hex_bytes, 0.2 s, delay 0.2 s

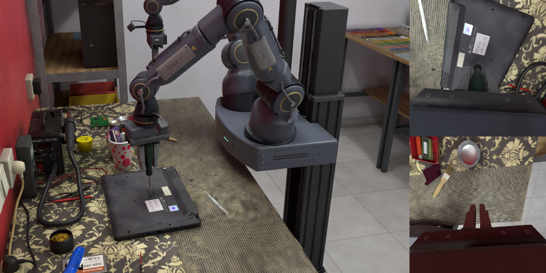R -186 515 1837, 0 100 0, -24 0 97, 8. L -150 618 1197, 0 100 0, -88 0 -47, 26. Base. Camera 747, 0 41 91, 100 -1 0

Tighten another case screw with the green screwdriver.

800800800800800800EB78007F97FF7FF804D1FFFF800800800
